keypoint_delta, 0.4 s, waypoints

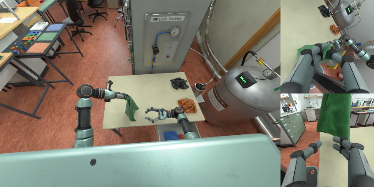R 54 720 253, -98 20 1, 1 0 100, 29, tips 0 -24 145, 12 22 147, -12 22 147. L -92 538 310, 77 60 22, 62 -61 -50, 0, tips 0 1 145, 12 -5 148, -12 -1 146. Base. Head -4 58. Camera 1640, 0 85 53, 100 0 0

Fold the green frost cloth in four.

R469501474499494491497495500t500500500i500500500m500500500 L500500500500500500500500500t500477485i500522489m500518490 B500500500
